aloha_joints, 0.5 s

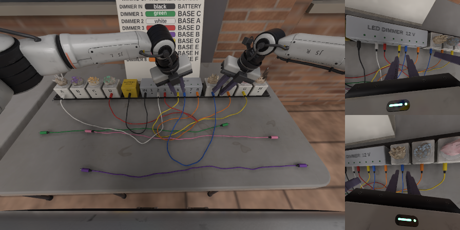R joints 96 42 -107 80 -81 58 47, 604 -211 86, 25 24 -94, -15 -95 -28, 26. L joints 91 14 -95 82 -102 66 86, 575 -27 113, 33 -22 -92, 22 -93 30, 26. Torso joints 285. Base. Head 0 53. Camera 144 0 506, 61 0 -79, 0 -100 0
[1.588, 0.249, -1.657, 1.423, -1.786, 1.158, 1.503, 0.20, 1.672, 0.729, -1.864, 1.398, -1.406, 1.011, 0.812, 0.20, 0.285, 0.000, 0.000, 0.000, 0.001, 0.919]

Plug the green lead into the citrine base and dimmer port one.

[1.669, 0.506, -1.723, 1.700, -1.782, 1.285, 1.830, 0.20, 1.817, 0.700, -1.962, 1.530, -1.511, 1.098, 1.292, 0.20, 0.284, 0.000, 0.000, 0.000, 0.004, 0.919]
